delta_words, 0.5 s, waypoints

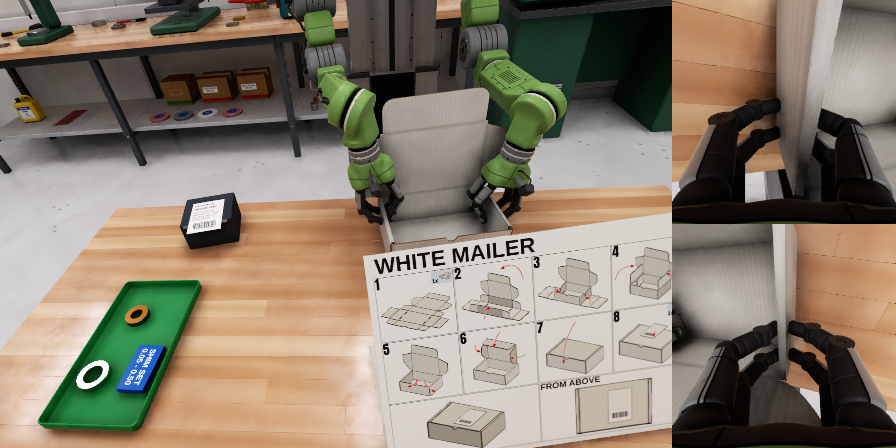R 51 529 670, 20 98 2, -98 20 -8, 4, tips 19 -9 146, 18 11 145, -18 10 146, -18 -10 146. L 285 575 689, -24 97 -2, -97 -24 -7, 6, tips 18 12 142, 18 -10 141, -18 -10 141, -18 11 143. Base. Camera 601, -6 63 77, 99 10 0

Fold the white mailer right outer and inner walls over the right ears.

R right 1 away 2 tipaway 0 open 10t500492500i500508500m500508500r500493500 L left 2 down 1 near 1 tipleft 1 open 1t501501500i499500502m499498502r499495497 B500500500
